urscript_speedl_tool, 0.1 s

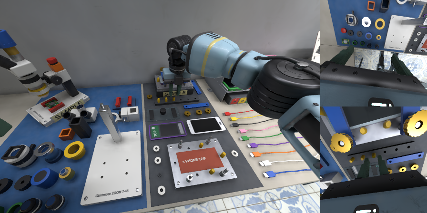R 68 360 448, -1 100 0, 99 1 15, 24. L -305 150 103, -1 100 1, 100 1 3, 110. Base. Camera 415, 0 71 71, 100 0 0

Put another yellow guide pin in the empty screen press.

speedl(in_tool([0.000, 0.000, 0.000, 0.00, 0.00, 0.00]), a=5) # right
rq_move(199) # right
speedl(in_tool([0.000, 0.000, 0.000, 0.00, 0.00, 0.00]), a=5) # left
rq_move(0) # left
set_base([0.000, 0.000, 0.00])
